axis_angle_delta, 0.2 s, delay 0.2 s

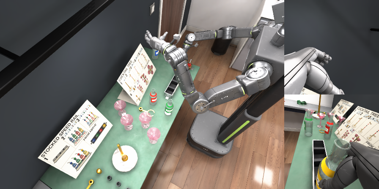R 512 -59 167, -38 26 -89, 53 85 3, 50, tips 13 9 105, 17 70 106, 3 72 105, -11 68 102, -23 68 92. L 617 264 637, 41 -91 -11, -91 -41 0, 81, tips 13 10 103, 18 -89 104, 3 -90 105, -11 -90 102, -24 -88 86. Base. Camera 303 946 1205, 29 -46 -84, -87 -49 -3

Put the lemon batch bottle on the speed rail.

right position: 0.1 0.0 -2.0; rotation: -0.46 -0.21 0.86 0.8; gripper: 3.5; thumb: 0.1 2.2 -0.3; index: -0.1 -1.0 -0.1; middle: 0.1 -0.8 -0.2; ring: 0.1 -0.4 0.0; little: 0.0 0.0 0.0
left position: 0.0 0.0 0.0; rotation: 0.93 0.35 0.10 0.1
base: 0.0 0.0 0.0
